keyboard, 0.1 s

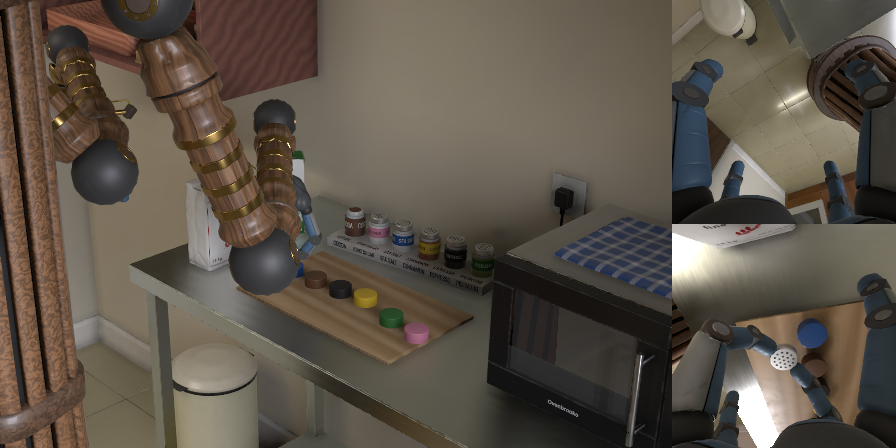R -112 932 1958, 0 100 0, 99 0 -17, 33, tips 0 -26 163, 122 0 174, 0 26 162, -122 0 174. L -514 826 2089, 0 100 0, 86 0 -52, 195, tips 0 110 179, 110 0 179, 0 -110 179, -110 0 179. Camera 988, 0 40 92, 100 0 0

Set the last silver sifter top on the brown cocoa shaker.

R> d17 r5 w13 q1 x16
